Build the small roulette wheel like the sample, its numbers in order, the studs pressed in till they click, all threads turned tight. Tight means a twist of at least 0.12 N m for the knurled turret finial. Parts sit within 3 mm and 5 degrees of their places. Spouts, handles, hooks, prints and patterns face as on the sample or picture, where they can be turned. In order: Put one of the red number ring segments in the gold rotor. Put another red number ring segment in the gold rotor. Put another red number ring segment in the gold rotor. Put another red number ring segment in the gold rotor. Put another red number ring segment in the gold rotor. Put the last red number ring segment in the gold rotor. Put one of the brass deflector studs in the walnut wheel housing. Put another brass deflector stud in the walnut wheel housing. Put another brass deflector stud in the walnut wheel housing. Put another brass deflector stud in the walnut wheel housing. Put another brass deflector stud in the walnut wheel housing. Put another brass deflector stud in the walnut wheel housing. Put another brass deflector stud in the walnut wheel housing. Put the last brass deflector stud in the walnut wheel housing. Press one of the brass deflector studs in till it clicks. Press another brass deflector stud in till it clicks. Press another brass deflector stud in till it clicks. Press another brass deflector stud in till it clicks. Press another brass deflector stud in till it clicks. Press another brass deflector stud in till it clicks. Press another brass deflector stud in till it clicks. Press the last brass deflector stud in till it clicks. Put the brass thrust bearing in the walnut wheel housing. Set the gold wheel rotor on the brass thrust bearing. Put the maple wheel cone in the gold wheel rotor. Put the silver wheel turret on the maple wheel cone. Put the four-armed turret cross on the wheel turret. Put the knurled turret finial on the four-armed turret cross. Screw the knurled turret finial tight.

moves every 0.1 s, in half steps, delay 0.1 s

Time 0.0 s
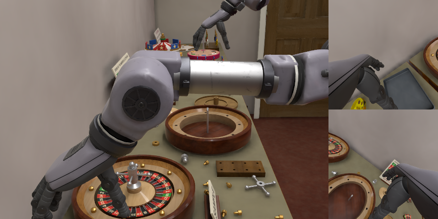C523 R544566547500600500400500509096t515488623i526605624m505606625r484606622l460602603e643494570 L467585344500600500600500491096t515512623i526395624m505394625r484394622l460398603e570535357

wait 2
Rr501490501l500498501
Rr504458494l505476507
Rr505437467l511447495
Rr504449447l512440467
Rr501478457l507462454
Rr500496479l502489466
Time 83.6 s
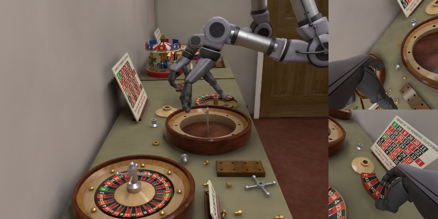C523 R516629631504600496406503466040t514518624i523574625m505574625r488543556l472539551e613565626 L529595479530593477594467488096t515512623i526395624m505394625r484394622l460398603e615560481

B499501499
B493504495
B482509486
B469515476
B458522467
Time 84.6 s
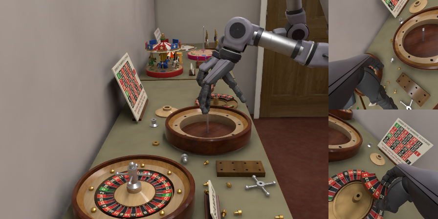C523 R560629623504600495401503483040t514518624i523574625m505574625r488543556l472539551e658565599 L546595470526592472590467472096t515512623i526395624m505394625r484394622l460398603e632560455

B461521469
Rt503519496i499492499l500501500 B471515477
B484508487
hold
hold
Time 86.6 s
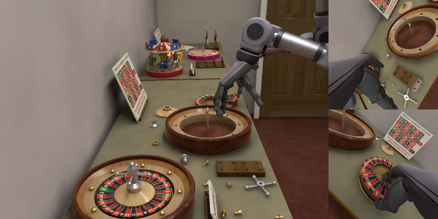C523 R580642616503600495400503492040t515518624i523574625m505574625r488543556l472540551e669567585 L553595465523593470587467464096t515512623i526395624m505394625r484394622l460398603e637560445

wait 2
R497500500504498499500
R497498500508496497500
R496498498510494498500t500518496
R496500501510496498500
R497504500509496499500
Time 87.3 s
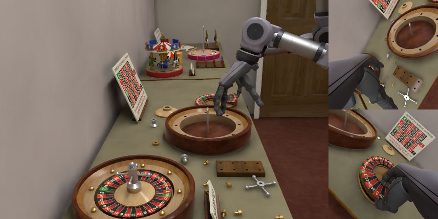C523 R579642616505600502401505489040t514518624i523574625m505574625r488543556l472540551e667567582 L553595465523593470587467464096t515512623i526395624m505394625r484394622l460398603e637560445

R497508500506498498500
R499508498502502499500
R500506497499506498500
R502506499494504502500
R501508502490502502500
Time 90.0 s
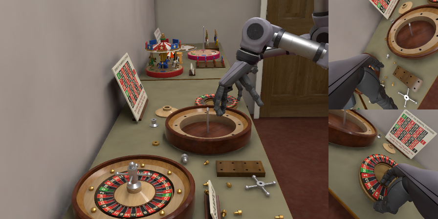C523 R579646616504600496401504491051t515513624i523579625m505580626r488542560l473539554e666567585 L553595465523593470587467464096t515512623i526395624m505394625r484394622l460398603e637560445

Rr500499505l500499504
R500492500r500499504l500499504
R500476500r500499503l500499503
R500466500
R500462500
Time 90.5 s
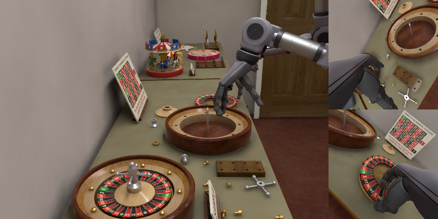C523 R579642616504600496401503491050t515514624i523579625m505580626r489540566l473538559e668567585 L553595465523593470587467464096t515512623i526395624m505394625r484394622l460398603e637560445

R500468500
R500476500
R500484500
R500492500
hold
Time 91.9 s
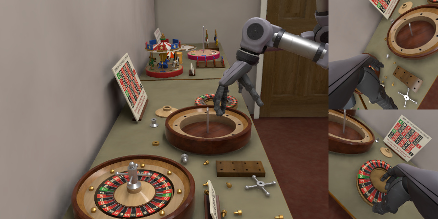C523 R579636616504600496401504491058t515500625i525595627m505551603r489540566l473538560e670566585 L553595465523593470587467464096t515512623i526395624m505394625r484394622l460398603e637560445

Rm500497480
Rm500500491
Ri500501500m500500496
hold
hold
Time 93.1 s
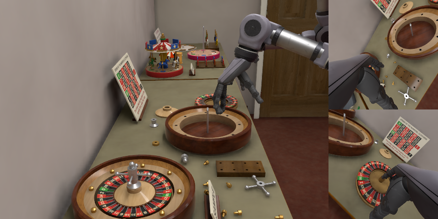C523 R579630616503600493400503493055t515499625i525595627m505544575r489540566l473538560e672565587 L551591464527592471587464466096t515512623i526395624m505394625r484394622l460398603e627560438

R491440508485530503500t500509499 L420442497503486498500
R491454511483532504500t500510500i500496499 L416446509505488507500
R492462513482534503500t500511500i500493500 L413450519508492514500
R490466514482534503500t500511500i499490500 L411452526508494519500
R489470512481534504500t500509500i499490500 L413454529510498522500
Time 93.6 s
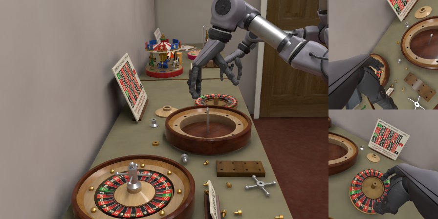C523 R577617618497598479402501521035t515515625i524587626m505544575r489540566l473538560e676564591 L530576466526594477591468474096t515512623i526395624m505394625r484394622l460398603e600560436

R491474511481534504500t500507500i499491500 L419454534510498522500
R492474510482532503500t500507500i499490500 L420452536509500523500
R491476511483532504500t500506500i499490500 L418448540509500523500
R491480511483534504500t500502500 L424448541509502523500
R492482510482534503500t500502500i500493500 L428446543507502524500
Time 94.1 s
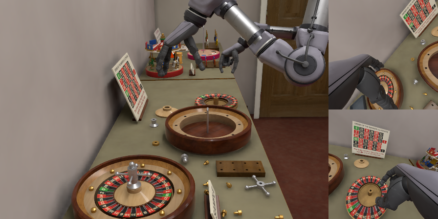C523 R574610621485593466413504549016t515526625i523571626m505544575r489540566l473538560e678563593 L507564476507599486596489473096t515512623i526395624m505394625r484394622l460398603e584562451

R493486507484530501500t500504499i500494499m500500499 L432442545507502524500
R494490509487526502500t500501500i500497500 L435440547506504523500
R495496503490520502500 L448446541504504519500
R498500501492512503500i500501500 L459454536503502518500
R501504502496508501500m500500501 L469464529502502513500
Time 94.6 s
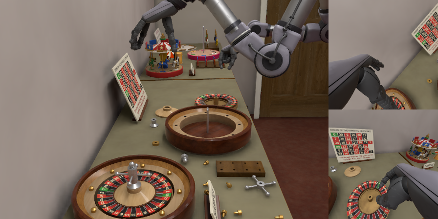C523 R572607622474588459427510568012t515527624i522566626m505544574r489540566l473538560e678563592 L490549487488599492595509470096t515512623i526395624m505394625r484394622l460398603e572560471

R501506502 L479474519501502509500
R500504500500502500500 L488484511
L493490507500502503500
hold
L498498501501500502500
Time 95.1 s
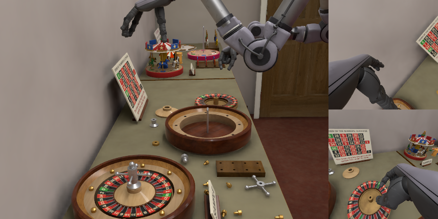C523 R572607622473587459429510570013t515527625i522566626m505544575r489540566l473538560e678563592 L485543491481598492594515469096t515512623i526395624m505394625r484394622l460398603e569559476

L500500500
hold
hold
B500504505
B499510513
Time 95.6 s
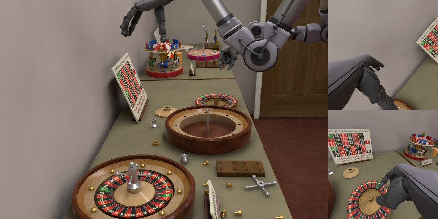C523 R572607622473587459429510569013t515527625i522566626m505544575r489540566l473538560e678563592 L485543491481598493594516469096t515512623i526395624m505394625r484394622l460398603e569559475

B497518523
B495526533
B494533542
B493540550
B491545557
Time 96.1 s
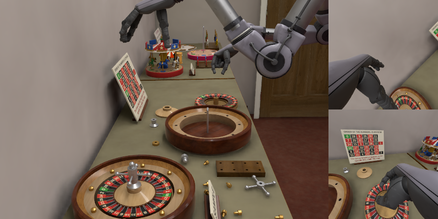C523 R557607598478587456420510559013t515527625i522566626m505544575r489540566l473538560e666563582 L488543457482598491597516482096t515512623i526395624m505394625r484394622l460398603e574559452

B490550564
R502500499 B489555571
B488558574
B486562579
B486564581
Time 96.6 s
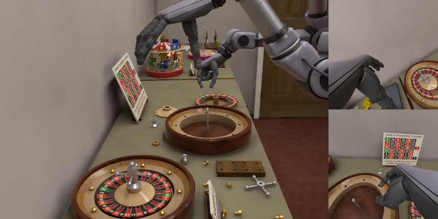C523 R538607544491587452408510537013t515527625i522566626m505544575r489540566l473538560e647563557 L508543390485598486598516507096t515512623i526395624m505394625r484394622l460398603e592559407

B486564582
B485565583
B486563582
B486562580
B487560577
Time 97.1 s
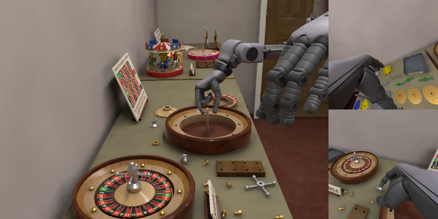C523 R534607478506587451401510507013t515527625i522566626m505544575r489540566l473538560e635563523 L552543322490598483592516537096t515512623i526395624m505394625r484394622l460398603e627559364

B488557573
B489553568
B490549563
B491544556
B493538548
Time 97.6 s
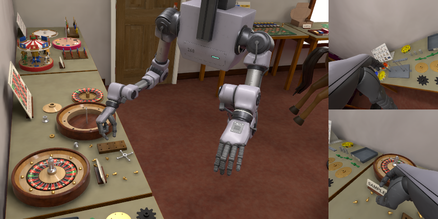C530 R463725553535587466419511443013t515527625i522566626m505544575r489540566l473538560e512680652 L576660444503598480548516586096t515512623i526395624m505394625r484394622l460398603e607676524

B495531539
B496523529
B497516521
B499508511
hold
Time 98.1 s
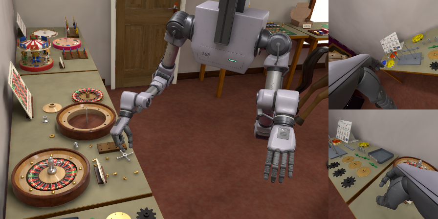C530 R480725538539587470425511435013t515527625i522566626m505544575r489540566l473538560e518680642 L603661441505598480539516591096t515512623i526395624m505394625r484394622l460398603e625676524

hold
hold
hold
hold
hold
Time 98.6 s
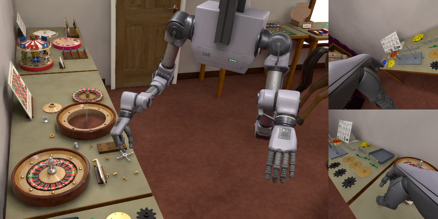C530 R479725539539587469425510435013t515527625i522566626m505544575r489540566l473538560e518680642 L602661441505598480539516591096t515512623i526395624m505394625r484394622l460398603e625676524

R500526500
R500556500
R500586502
R500600502
R500602502
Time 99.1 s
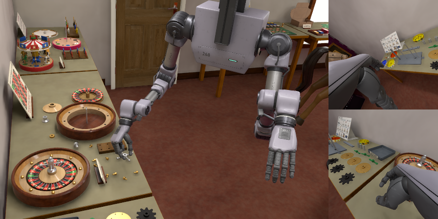C530 R479741539539587470425511435013t515527625i522566626m505544575r489540566l473538560e521682638 L602661441506598480539516591096t515512623i526395624m505394625r484394622l460398603e625676524

R500594500
R498574500
R500552500500502500500
R500534500
R500520500
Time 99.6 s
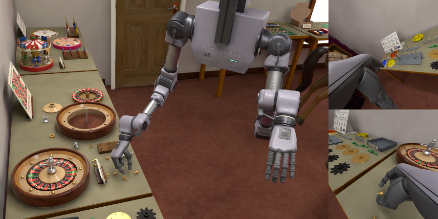C530 R479759539539587469425511435013t515527625i522566626m505544575r489540566l473538560e522684631 L602661441506598480539516591096t515512623i526395624m505394625r484394622l460398603e625676524

hold
hold
R500500500
hold
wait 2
R491512493500498500500
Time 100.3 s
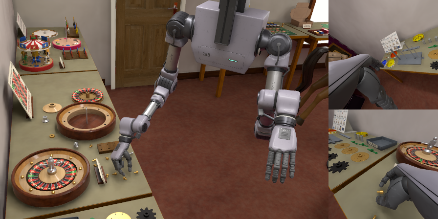C530 R479760539539587469425511435013t515527625i522566626m505544575r489540566l473538560e522684631 L602661441505598480539516591096t515512623i526395624m505394625r484394622l460398603e625676524

R482524489
R482526491
R493526497
R500522500
R500516500
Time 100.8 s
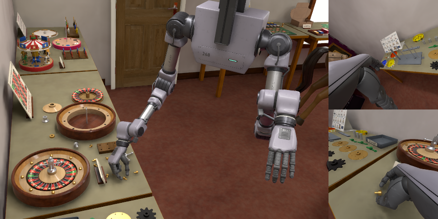C530 R476766537539587469425511435013t515527625i522566626m505544575r489540566l473538560e519685626 L602661441506598480539516591096t515512623i526395624m505394625r484394622l460398603e625676524

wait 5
R500502502
hold
hold
Rt500504500i500497500
Rt500506500i500495500
hold
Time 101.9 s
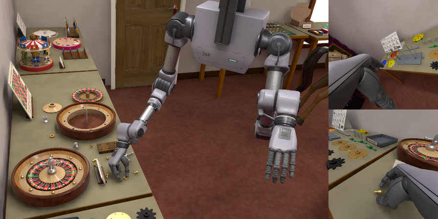C530 R476767537539587469425510435010t515529625i522565626m505544575r489540566l473538560e519685625 L602661441505598480539516591096t515512623i526395624m505394625r484394622l460398603e625676524

Rt500505500i500495500
Rt500505500i500495500
Rt499506500i499495500
Rt499507500i499494500
Rt500505498i500496499m500500499
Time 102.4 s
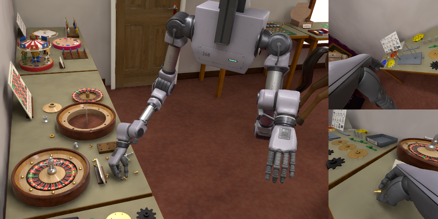C530 R476767538539587470425511435003t516533626i521558626m505544575r489540566l473538560e519685625 L602661441505598480539516591096t515512623i526395624m505394625r484394622l460398603e625676524

Rt500510496i499492496m500500498r500500499l500500499
Rt501515494i499488494m500500497r500500497l500500497
Rt501516495i499488495m500500497
Rt501515495m500500497r500500497
Rm500500497r500500497l500500498
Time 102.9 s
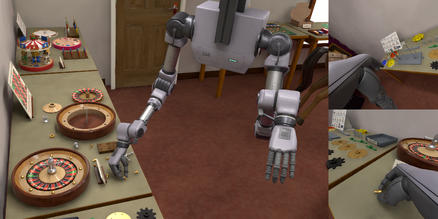C530 R476767538539587470425511435001t515534625i521557625m505544571r489540563l473538557e519685625 L602661441506598480539516591096t515512623i526395624m505394625r484394622l460398603e625676524

Rm500500497l500500498
Rm500500497r500500497l500500498
R500492498m500500497l500500498
R500472498m500500497r500501497l500501498
R498444502502500502500t502511497i499490496m500500497l500501498
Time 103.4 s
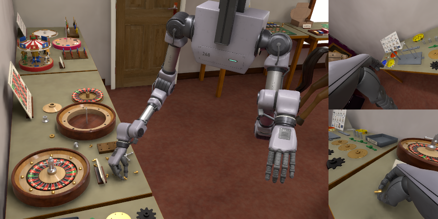C530 R476766537539587470425511435000t514535624i521557625m505544567r489540559l473538554e520685627 L602661441505598480539516591096t515512623i526395624m505394625r484394622l460398603e625676524

R496420511507504503500t503507498i500493497m500500497r500501498l500501498
R493414528513510504500i499494498m500501499r500501499l500501499
R488430549519518507500t503508498i499492498
R483446566526522508500t502510497i499491497m500501500r500501500
R479462577528522509500t502511497i499489496l500501499
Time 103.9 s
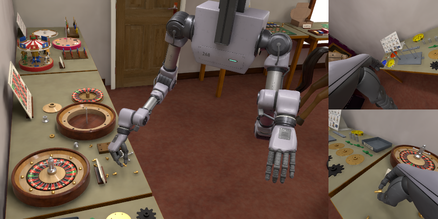C530 R474747545533592476419514443001t515535624i521558626m505545564r488542557l472539552e522682639 L602661441505598480539516591096t515512623i526395624m505394625r484394622l460398603e625676524

R476470583530522509500t502512496i499488495m500500499r500501499
R476478585530522509500t503514496i499487495
R474484588528522509500
R475488590528522509500
R473490592530522509500
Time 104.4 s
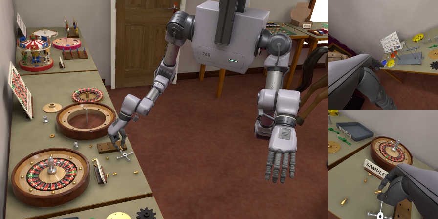C530 R467740568522598495408519466000t514536624i521557626m505545563r488543556l472540551e519676651 L602661441505598480539516591096t515512623i526395624m505394625r484394622l460398603e625676524

R473490590530522509500
R473494590530522509500
R473496594530522509500
R473496592530522511500
R473498590528522511500
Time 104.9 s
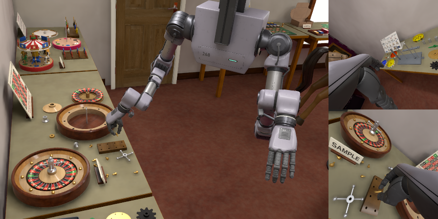C530 R459738593514597517402516490000t514536624i521557626m505545563r488543556l472540551e513669660 L602661441505598480539516591096t515512623i526395624m505394625r484394622l460398603e625676524

R473500590528522509500
R473502592530522509500t504511496i499489495
R473502590530522509500t504512496i499487495
R473504590528522509500t504513496
R473504590528522509500i499487495
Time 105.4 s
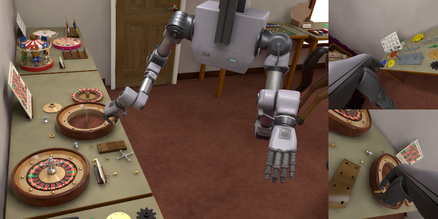C530 R452738618512591539401507514001t515535624i521557625m505545563r488543556l472540551e506664665 L602661441505598480539516591096t515512623i526395624m505394625r484394622l460398603e625676524

R472506588530522509500t503512496i499488495
R474508586530522509500t503513496i499487495
R472510584528524509500
R474514584528524509500
R475516577528522509500t502512496i499488495
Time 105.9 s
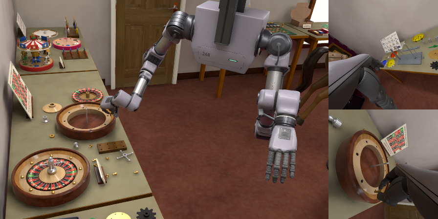C530 R444740642515580558406492534001t516535624i521557626m505545563r488543556l472540551e502663664 L602661441505598480539516591096t515512623i526395624m505394625r484394622l460398603e625676524

R479524568528520509500t503513496i499487495
R481532558526518508500
R488536537517512507500
R495536517511506504500
R499532504
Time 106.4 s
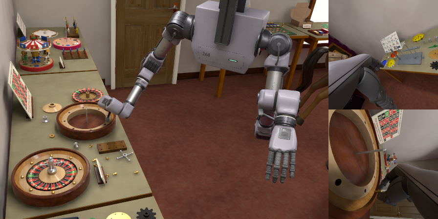C530 R440747658520567571414477545001t516535624i521557625m505545563r488543556l472540551e502671653 L602661441506598480539516591096t515512623i526395624m505394625r484394622l460398603e625676524

R500522500t502511497i499489496
R500512500t502507498i499492497
R500506500t502506499i499494498m500500501r500499501l500500501
R500502498t502506498m500500502r500499502
Rl500499502
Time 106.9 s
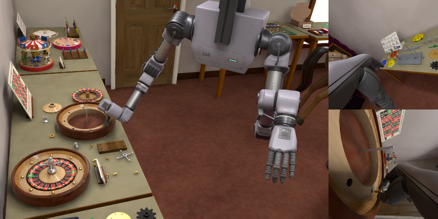C530 R440751658520566572414477545002t516534625i521557626m505545563r488543556l472540551e503673650 L602661441506598480539516591096t515512623i526395624m505394625r484394622l460398603e625676524

Rr500500502
hold
hold
hold
R498504500500502500500
R498508500
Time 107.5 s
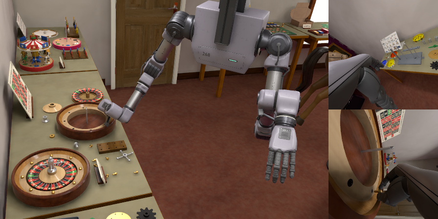C530 R440751658520566572414477545002t516534625i521557626m505545565r488542558l473539553e503673650 L602661441506598480539516591096t515512623i526395624m505394625r484394622l460398603e625676524

R498508500
R500506500
R500504502
R501504504
R500504502
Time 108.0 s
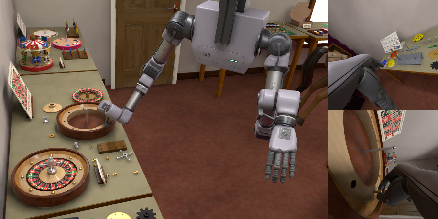C530 R439753658521566572414477546002t516534625i521557626m505545565r488542558l473539553e503674649 L602661441506598480539516591096t515512623i526395624m505394625r484394622l460398603e625676524

R500504498
R499504494t501507498i499493497m500499501
R499504496i499494498
R500506498
R500506498
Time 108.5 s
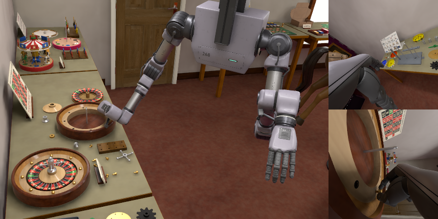C530 R439754658521566572414477546001t515534624i521558625m505544566r488542558l473539553e503674647 L602661441506598480539516591096t515512623i526395624m505394625r484394622l460398603e625676524

hold
hold
hold
Rt501503499i500496499
Rt501500500i500500501
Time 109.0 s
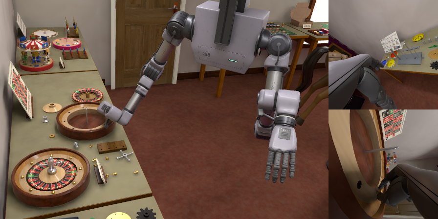C530 R439754658521566572414477546001t515535624i521558626m505544566r488542558l473539553e503675646 L602661441505598480539516591096t515512623i526395624m505394625r484394622l460398603e625676524

Rt500499500i500501500
hold
Rt500499500i500501499
Rt500499500i500501500
Rt500496500i500504500
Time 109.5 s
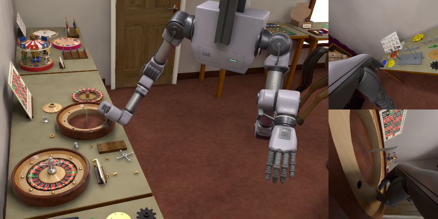C530 R439754658521566572414477546004t516533625i522560626m505544566r488542558l473539553e503675646 L602661441505598480539516591096t515512623i526395624m505394625r484394622l460398603e625676524

hold
hold
Rt500497500
Rt500497500
hold
Rt500497500
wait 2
R500482500t500495501i500503500m500500504r500499503l500499503
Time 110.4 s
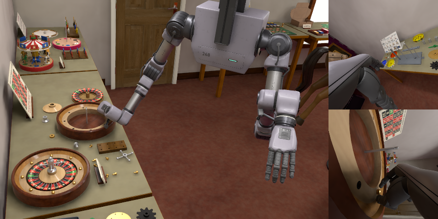C530 R439754658521566572414477546009t515529624i522563626m505544566r488542558l473539553e503675647 L602661441505598480539516591096t515512623i526395624m505394625r484394622l460398603e625676524

R502462498498500502500m500500506r500499505l500499504
R500448488493502505500t500498501i500502500m500500506r500499505l500499504
R499448472486506511500t500501500m500500504r500499504l500499503
R498462452478510514500t500502500r500499503l500499502
R499478435474512517500m500500502l500500502
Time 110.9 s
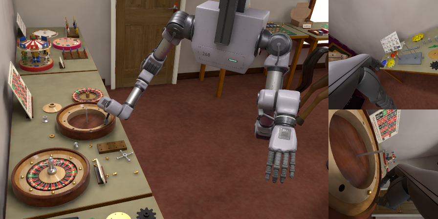C530 R439744653518573566417476550014t515526625i522566626m505543573r489541565l473538558e500668656 L602661441505598480539516591096t515512623i526395624m505394625r484394622l460398603e625676524

R501488425473512519500
R500492419473512519500
R500494419473512519500
R500496417471512519500
R502498416471510519500
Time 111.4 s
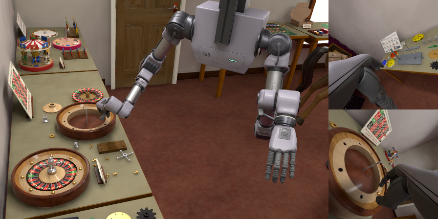C530 R439742632510589544427477565013t515527625i522566626m505543574r489540566l473538560e501671652 L602661441506598480539516591096t515512623i526395624m505394625r484394622l460398603e625676524

R501498413471510521500
R502498415473512519500
R502498415473512519500
R501500413471512519500
R504502414471510519500
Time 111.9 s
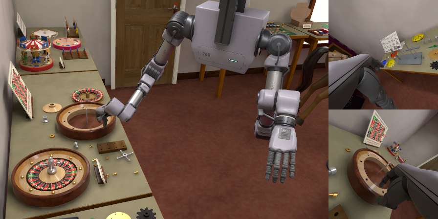C530 R439741608496598519438483577013t515527625i522566626m505543574r489540566l473538560e505677641 L602661441506598480539516591096t515512623i526395624m505394625r484394622l460398603e625676524

R502504415471510519500
R502504416471512519500
R502506418471512519500
R504508416471512521500
R505510420473510521500
